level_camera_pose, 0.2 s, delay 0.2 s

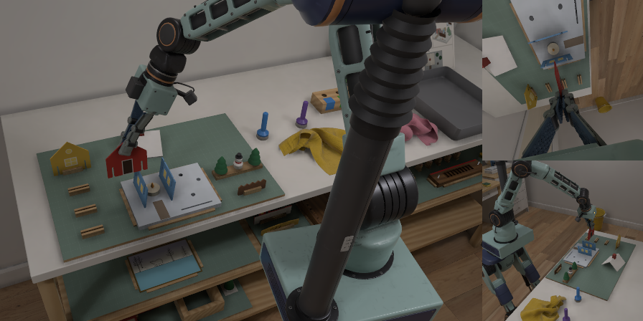R -199 699 819, -41 89 -18, 43 1 -90, 2. Base. Camera 884, 6 66 75, 100 -8 0
R450675455459589482543501410002 B500500500

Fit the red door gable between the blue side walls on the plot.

R465675453460590481543500410000
